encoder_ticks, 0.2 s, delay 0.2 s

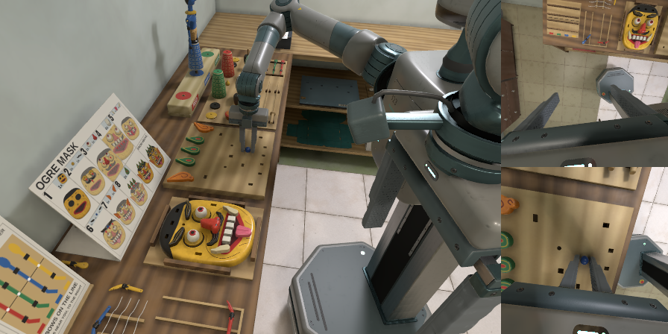R joints 102 62 -122 128 -99 69 -9, 457 -328 13, 0 0 -100, -97 26 0, 25. L joints 6 130 20 107 137 -99 26, 377 434 469, 0 0 -100, 0 -100 0, 128. Torso joints 671. Base. Camera 564 604 795, -9 -73 -68, -99 11 2
3209,2749,660,3501,923,2838,1947,25,2120,3527,2280,3266,3604,917,2349,128,671,0,0,2048

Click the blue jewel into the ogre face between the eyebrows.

3209,2749,661,3500,925,2839,1946,20,2119,3527,2280,3266,3604,917,2349,128,671,0,0,2048
